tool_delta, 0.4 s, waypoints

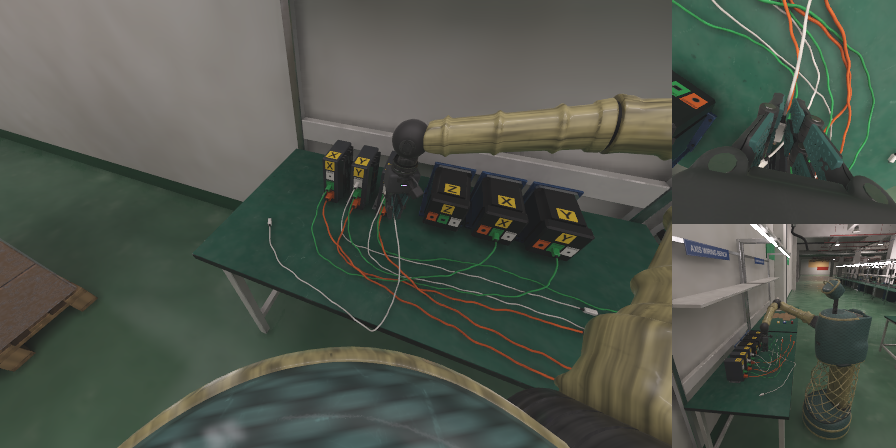R 174 511 538, -1 100 2, -100 0 -5, 12. Base. Head -8 47. Camera 679, 0 73 68, 100 0 0

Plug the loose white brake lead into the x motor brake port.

R553359499500501522494 B500500500
